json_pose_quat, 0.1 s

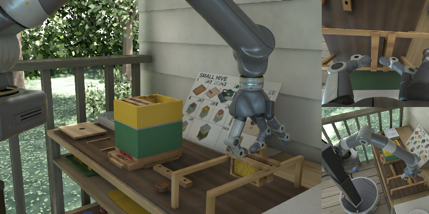R 308 -582 130, 3 -2 -100, 81 -58 4, 19, tips 0 -22 158, 30 124 157, 0 20 160, -30 125 157. Base. Camera -542 -611 445, 93 30 -23, 30 -95 0
{"arm": {"position": [0.308, -0.582, 0.130], "rotation": [0.016, 0.889, 0.457, 0.011], "gripper": 0.019, "thumb": [0.000, -0.022, 0.158], "index": [0.030, 0.124, 0.157], "middle": [0.000, 0.020, 0.160], "ring": [-0.030, 0.125, 0.157]}, "base": [0.000, 0.000, 0.000]}

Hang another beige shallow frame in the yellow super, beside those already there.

{"arm": {"position": [0.308, -0.581, 0.119], "thumb": [0.000, -0.023, 0.158]}}
